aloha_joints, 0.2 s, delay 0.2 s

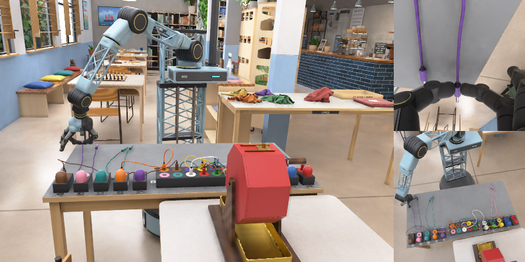R joints 51 67 -10 82 -13 42 42, 366 -653 35, -34 -5 -94, 4 -100 3, 7, tips 0 -19 157, 30 96 176, 0 11 160, -30 97 175. Torso joints 641. Base. Camera 1984 -549 614, -91 29 -31, 30 95 4
[0.893, 1.166, -0.182, 1.426, -0.223, 0.728, 0.740, 0.05, 0.000, -0.019, 0.157, 0.030, 0.096, 0.176, 0.000, 0.011, 0.160, -0.030, 0.097, 0.175, 0.641, 0.000, 0.000, 0.000]

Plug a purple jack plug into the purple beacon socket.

[0.871, 1.116, -0.182, 1.492, -0.208, 0.674, 0.772, 0.00, 0.000, -0.015, 0.155, 0.030, 0.096, 0.176, 0.000, 0.003, 0.156, -0.030, 0.096, 0.175, 0.641, 0.000, 0.000, 0.000]
